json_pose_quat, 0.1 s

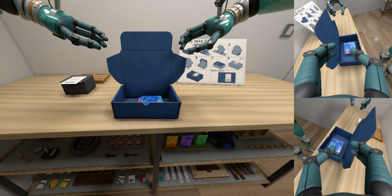R 589 -144 233, -16 84 -52, 88 36 31, 36, tips 0 -27 145, 12 26 147, -12 26 146. L 565 155 245, 6 -89 -45, -97 5 -23, 36, tips 0 27 146, 12 -26 147, -12 -26 147. Base. Head 0 30. Camera 199 0 247, 87 0 -50, 0 -100 0
{"right": {"position": [0.589, -0.144, 0.233], "rotation": [0.313, -0.424, -0.762, -0.375], "gripper": 0.036, "thumb": [0.000, -0.027, 0.145], "index": [0.012, 0.026, 0.147], "middle": [-0.012, 0.026, 0.146]}, "left": {"position": [0.565, 0.155, 0.245], "rotation": [0.306, 0.541, -0.657, 0.426], "gripper": 0.036, "thumb": [0.000, 0.027, 0.146], "index": [0.012, -0.026, 0.147], "middle": [-0.012, -0.026, 0.147]}, "base": [0.000, 0.000, 0.000], "head": [-0.002, 0.519]}

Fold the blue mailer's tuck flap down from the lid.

{"right": {"position": [0.601, -0.149, 0.245], "rotation": [0.359, -0.483, -0.682, -0.415]}, "left": {"position": [0.610, 0.156, 0.255], "rotation": [0.369, 0.560, -0.589, 0.451]}}
